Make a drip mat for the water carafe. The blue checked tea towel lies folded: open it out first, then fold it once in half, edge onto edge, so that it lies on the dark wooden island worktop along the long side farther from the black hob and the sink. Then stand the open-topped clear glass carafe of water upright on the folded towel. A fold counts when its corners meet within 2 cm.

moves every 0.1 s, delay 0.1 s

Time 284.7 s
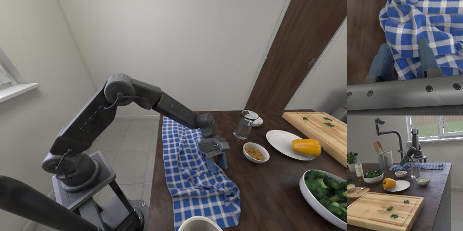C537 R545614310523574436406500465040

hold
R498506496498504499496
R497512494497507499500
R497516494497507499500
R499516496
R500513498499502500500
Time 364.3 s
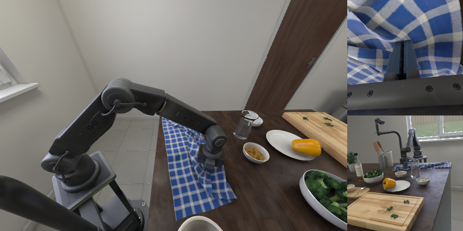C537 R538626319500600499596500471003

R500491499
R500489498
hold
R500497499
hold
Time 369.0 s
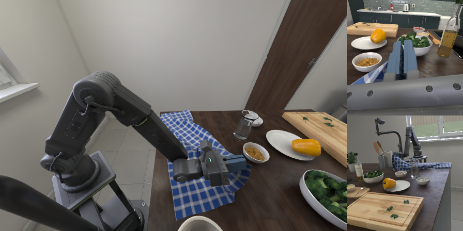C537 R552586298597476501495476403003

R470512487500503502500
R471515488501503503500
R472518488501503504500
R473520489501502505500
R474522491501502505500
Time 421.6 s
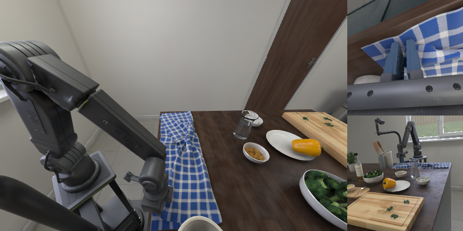C537 R490625285501600500518500598018

R500507500
hold
hold
R499502500500500501463
hold
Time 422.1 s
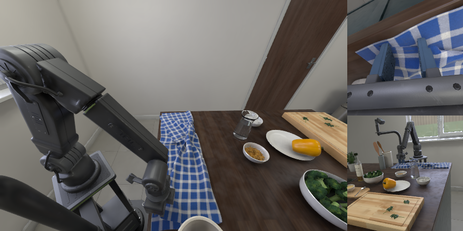C537 R491627285501600500518500598038

hold
hold
hold
hold
hold
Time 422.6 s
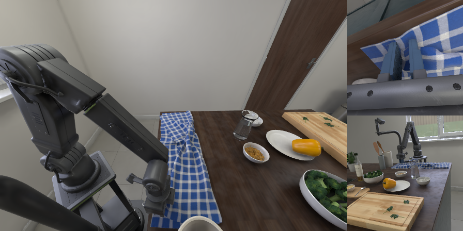C537 R491627285500600500518500598006

hold
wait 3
R499501500
R499498500
R500495500
R500492499
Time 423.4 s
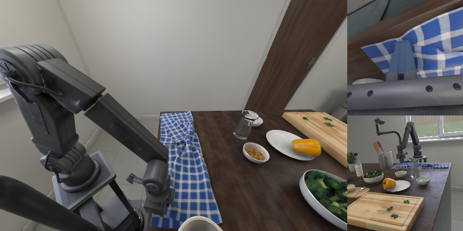C537 R490626285500600500518500598000

R500492498
hold
hold
R500498500500500500540
R500487501500500500540
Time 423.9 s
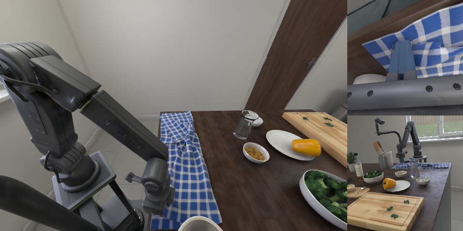C537 R490624285500600500518500598000

R501475503500502500540
R504475508500509500540
R506482512500518500540
R506490515500526500540
R507494515500531500540
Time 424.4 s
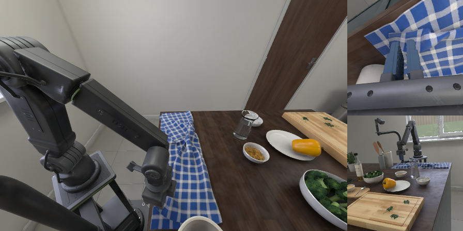C537 R492614288500600500536500593018

R508497517501533500533
R508498518500533500500
R508498519500533500500
R509498519500533499500
R509498519500533499500
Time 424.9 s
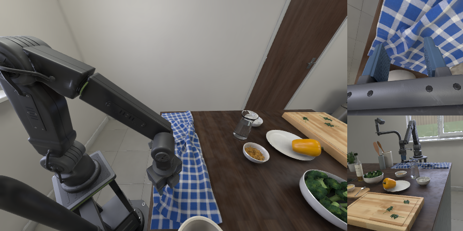C537 R496612298500600500582500558056

R509498519500533500500
R508498519501533500500
R508498519501533500500
R508498518500531500500
R508498516500528500500
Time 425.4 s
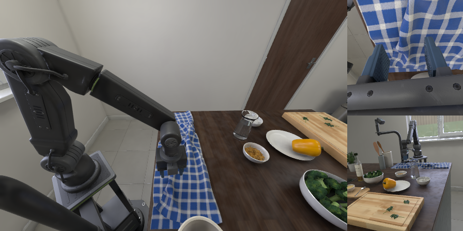C537 R500611308500600500600500502056

R504499510500517500500
R501500504500507500500
R500500500
hold
hold
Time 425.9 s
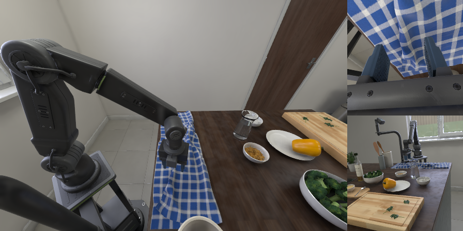C537 R502611311500600499598500481056

R498509497500504500486
R496518493500509500500
R495524491500512500500
R495525492500511500500
R497523495500507500500
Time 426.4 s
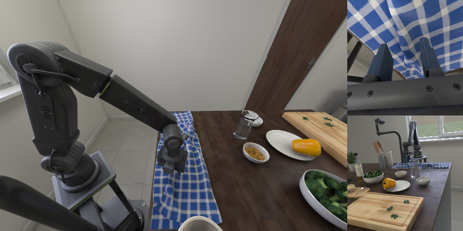C537 R500620308500600500594500467042

R498519497
R499514499
R500510500
R500506500
hold
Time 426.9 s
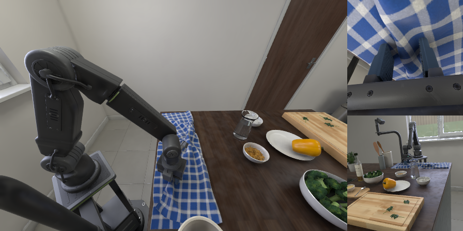C537 R500627307500600500594500465042

hold
R500500500500500500492
hold
R501501500
hold
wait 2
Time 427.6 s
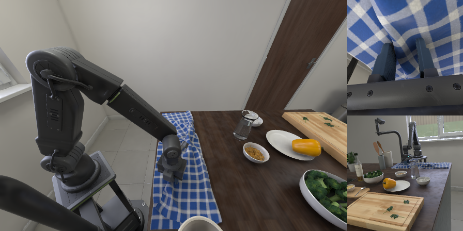C537 R500627307500600500594500465034

R500500500500500500492
R501500499
R503501499500500500492
R504501498
R504500498500500500491
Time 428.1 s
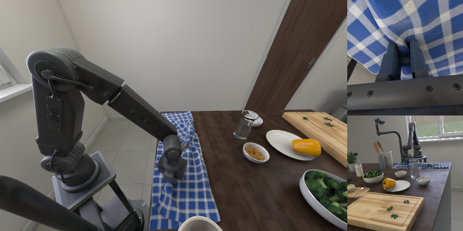C537 R501627307500600500594499465018

R505500498500500500491
R506501498500500500494
R506501498500500500494
R505501498500500500494
R504501499
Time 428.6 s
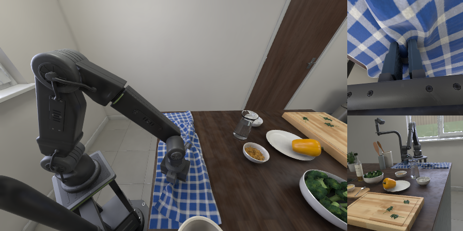C537 R504626306500600500594500465012

R502501499500501500494
R501501500500501500494
R500500500500500500494
R500495500
R499491499500499500500
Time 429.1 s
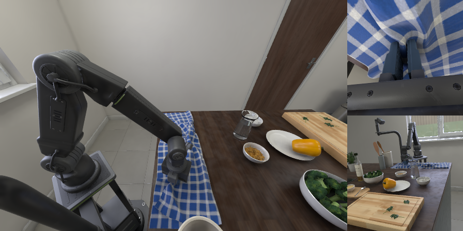C537 R504626306500600500594500465011

R496488499500495500500
R493489498500490500500
R492491498500488500500
R493493498500489500500
R496495499
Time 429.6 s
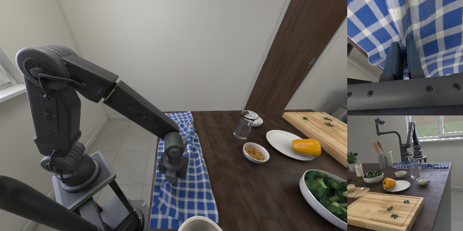C537 R501621305500600500598500480011

hold
hold
hold
R500498497500494500500
R499496494500488500500
R499494493500487500500
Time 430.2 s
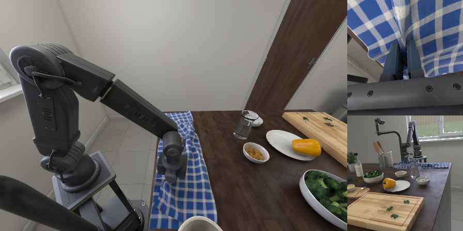C537 R501619303500600500599500489011

R499495494500488500510
R498497496500493500507
R496499499500497500517
R495500500
R495500500500500500523
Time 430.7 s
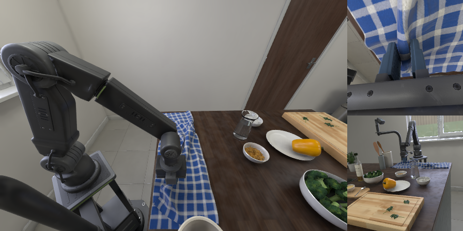C537 R499618302500600500600500501021

R494500500
R494500500
R496500500
R498497500
R500486500
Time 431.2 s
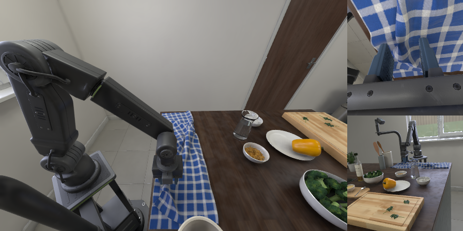C537 R497617302501600500600499501042

R500476500
R500481500
hold
hold
hold
R502500514500497500504
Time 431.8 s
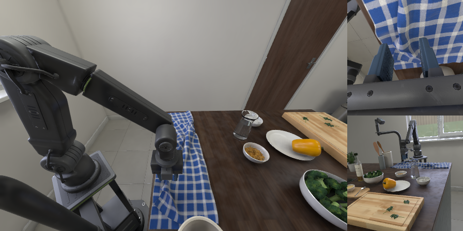C537 R497611302500600500600500501042

R503500529500494500500
R503501542500492500500
R503501548500490500500
R504501552500489500500
R504501553500489500500
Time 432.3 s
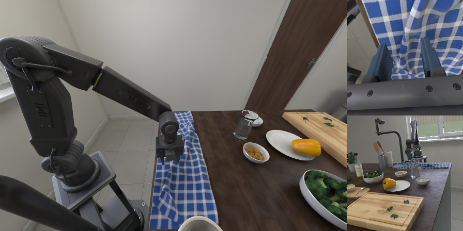C537 R498611323501600499599500516046

R503501553500489500500
R503500553501489500500
R504501550501490500500
R504501547500490500500
R503501541500491500500
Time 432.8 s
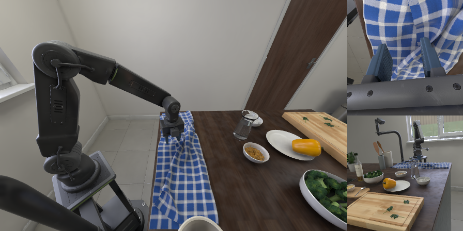C537 R500612352501600499593500536046

R502500534501493500500
R502500526501495500500
R502500520500496500500
R501500511
hold
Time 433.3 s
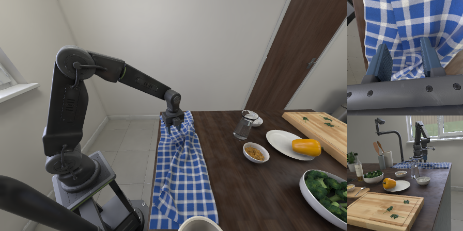C537 R500612362501600499590500543046

hold
R500508494501500500494
R501517489
R501523487500501500500
R501523487
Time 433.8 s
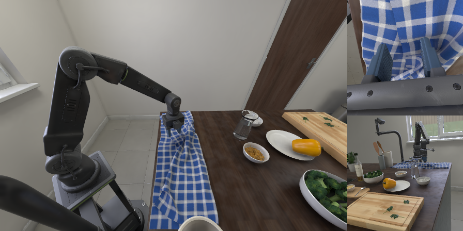C537 R501617359501600500591499542040

R501522491500501500500
R500519496
R500514499
R500510500500500500489
R501505500
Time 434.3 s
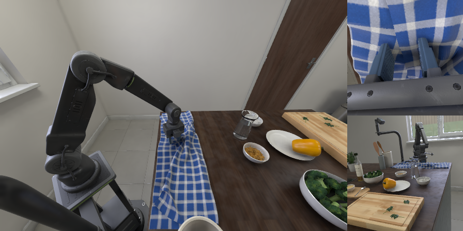C537 R501627357500600500591500541029

R502502501500500500490
R504500502500500500490
R505500502500500500490
R506500502500500500491
R506501502500500500494
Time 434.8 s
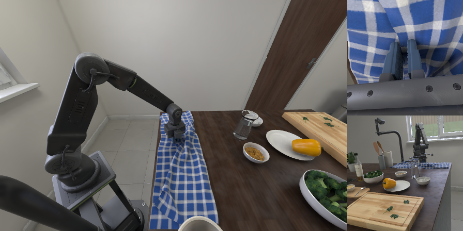C537 R503626358500600500591500541008

R505501502500500500495
R504502502
R504501502
hold
hold
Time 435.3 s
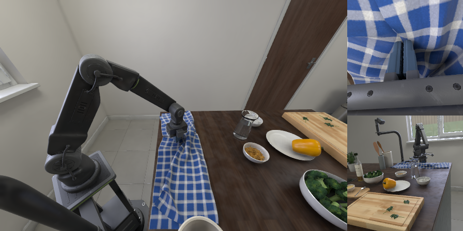C537 R505627358500600500591500541002

R500500500
R499494500500501500500
R497487500500503500500
R495485500500506500500
R493488500500507500500
R495493500500505500500
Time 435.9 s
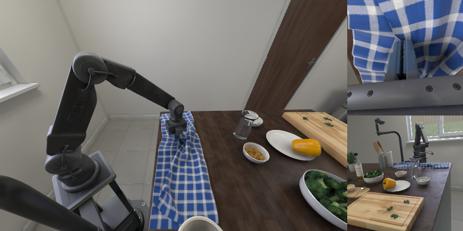C537 R503621358500600500594500535002

hold
hold
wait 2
R496495502500503500500
R492490504500505500500
R488487505500507500500
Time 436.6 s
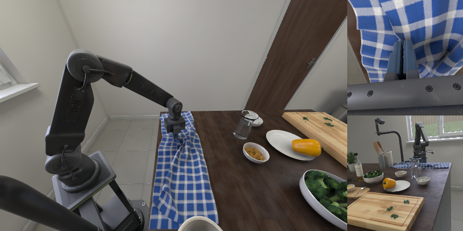C537 R501619359500600500595500530002

R487486505500507500500
R486487506500508500500
R485489507500509500500
R483492508500509500500
R483495509500508500500
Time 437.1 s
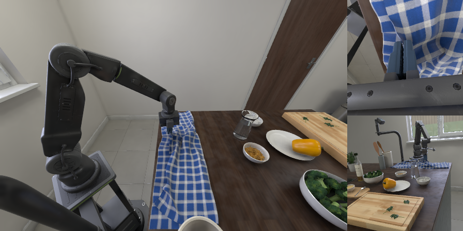C537 R493613362500600500599500515002

R483499510500507500500
R483502510500506500500
R485503509500505501500
R489502507500504501500
R494501504
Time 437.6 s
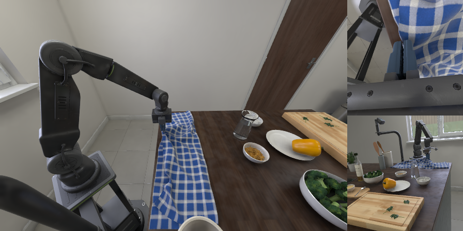C537 R485613367500600500600500505002

hold
R499500500
hold
R500500500
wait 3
R497506501
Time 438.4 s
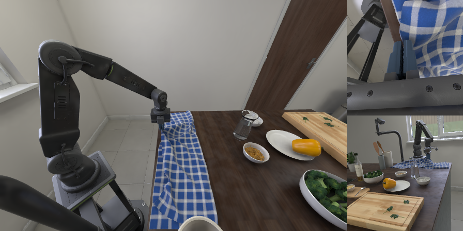C537 R485613367500600500600500504002

R493511501
R491515502
R492516502
R494517502
R497517501
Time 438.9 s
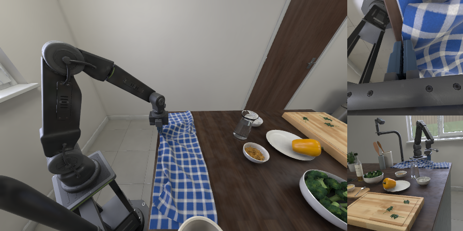C537 R481620368500600500600500504002

R499514500
R500511500500500499514
R498506500
R495502500500500500524
R494500500
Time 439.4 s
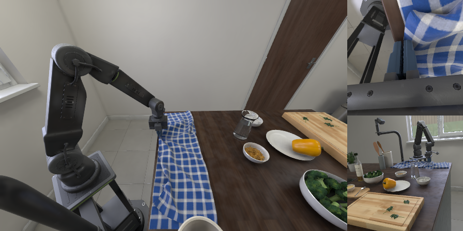C537 R480625368500600499600500504002

R495500500
R497499500
R498498500
R499492500
R500485500500500500524
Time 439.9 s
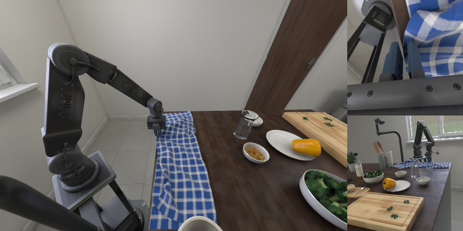C537 R478625368500600500600500504021

R501476502
R502472506500500500516
R506476522
R511484539
R513493550
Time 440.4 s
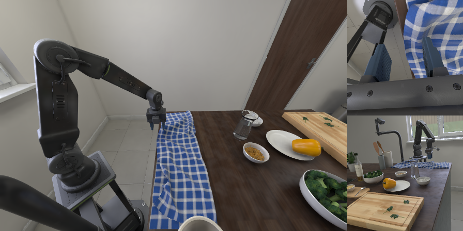C537 R480613374500600500600500504050

R514499553
R514502552
R513502549
R512502543
R510501537
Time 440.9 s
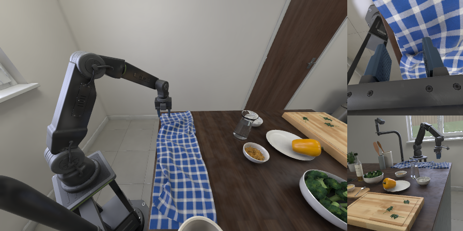C537 R487612401500600499600500504050

R508501528
R505501520
R503500511
R501500504
hold
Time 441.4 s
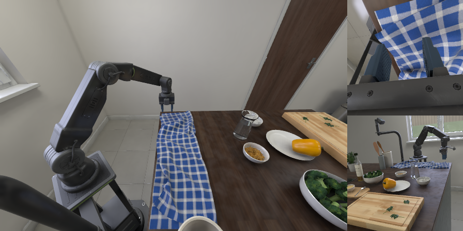C537 R490613412500600499600500504050

hold
R501511495
R503522492
R503528492
R501527495
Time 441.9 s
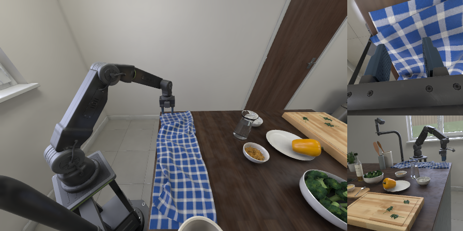C537 R490620410500600500600500504050

R500522498
R500515500
R501508505
R501502509
R500502512
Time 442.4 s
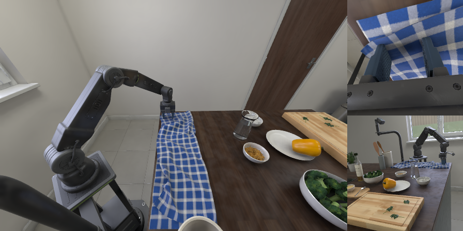C537 R491627411500600500600500505050

R500501512
R500496508
R500488503
R500474501
R500466500
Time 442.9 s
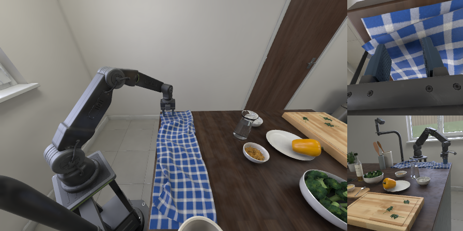C537 R491622414500600500600500504050

R500475500
R500490500
hold
hold
hold
R491505499500496498490
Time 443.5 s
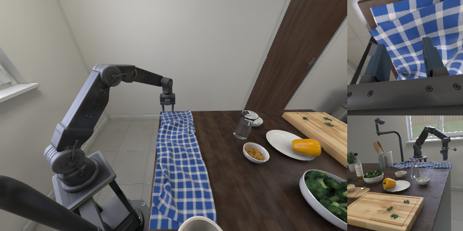C537 R491615414500600500600500504050

R480510499501491496500
R473514500501487495500
R472515500501487495500
R479517499500490496500
R488518499500495498500
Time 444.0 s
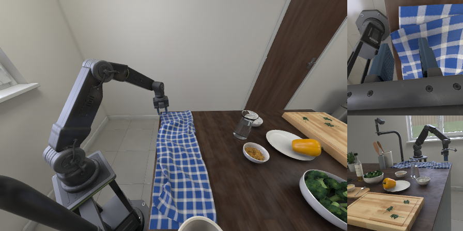C537 R479622414508600502597492523040

R496517500500498499500
R499512500
R500506500
R500502500
hold
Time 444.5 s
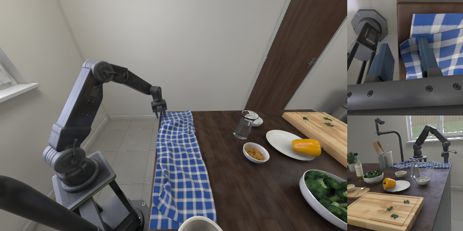C537 R478627414509600502596491525040

hold
R500501500500500500491
R500502500
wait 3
R500502500
R501502500500500501491
R503502500
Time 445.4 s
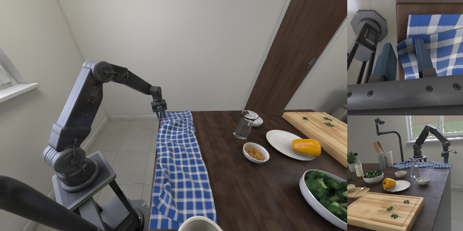C537 R478627414509600502597491524026

R507501501500500500490
R509502502499500500490
R506502501499500500492
R506502501500500500492
R505502500
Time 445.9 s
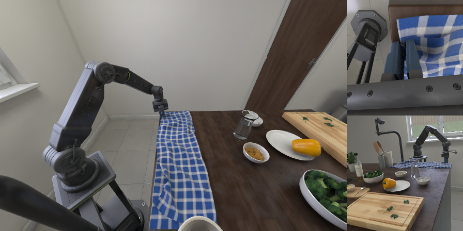C537 R481627414509600502597491524006

R505502500
R504502501500500500495
R503502501
R502502500
hold
